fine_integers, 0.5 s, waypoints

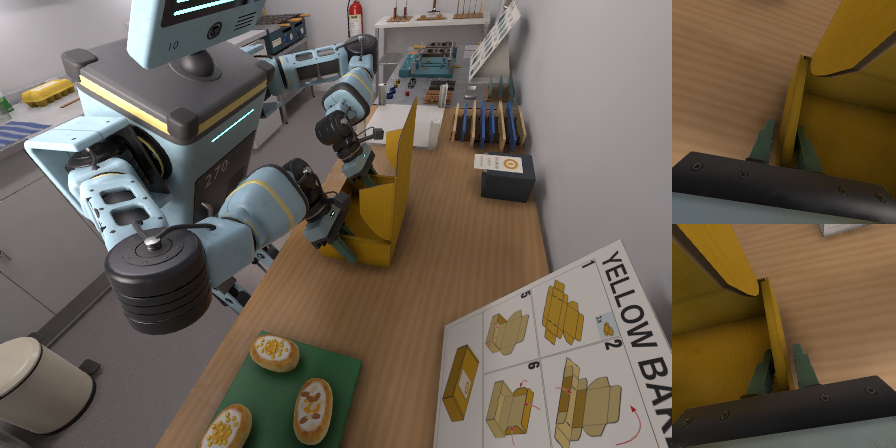R 483 -119 31, 56 -1 -83, 1 -100 1, 26. L 483 122 30, 57 1 -82, 2 -100 1, 26. Base. Camera 645 -554 533, -31 68 -67, 94 33 -9
48330,-11901,3085,29914,173,9245,2566,48345,12212,2952,29989,310,9330,2644,0,0,0

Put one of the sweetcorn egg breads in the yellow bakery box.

45677,-13684,9224,30460,1829,7627,9453,45404,13889,10073,30828,-1923,7291,4973,-9,1,0
